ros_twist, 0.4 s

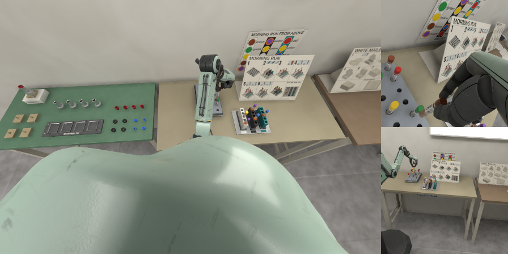R 656 114 227, 0 0 -100, 85 -53 0, 4, tips 19 40 149, 21 73 151, 8 52 85, -13 49 75. Base. Camera 85 28 853, 39 19 -90, 44 -90 0

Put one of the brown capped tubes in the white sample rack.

twist: {linear: {x: 0.043, y: -0.234, z: -0.018}, angular: {x: 0.00, y: 0.00, z: 0.00}}
gripper: {position: 0.000}
thumb: {thumb_x: 0.000, thumb_y: 0.000, thumb_z: 0.000}
index: {index_x: 0.000, index_y: 0.000, index_z: 0.000}
middle: {middle_x: 0.000, middle_y: 0.000, middle_z: 0.000}
ring: {ring_x: 0.000, ring_y: 0.000, ring_z: 0.000}
cmd_vel: {linear: {x: 0.000, y: 0.000}, angular: {z: 0.000}}
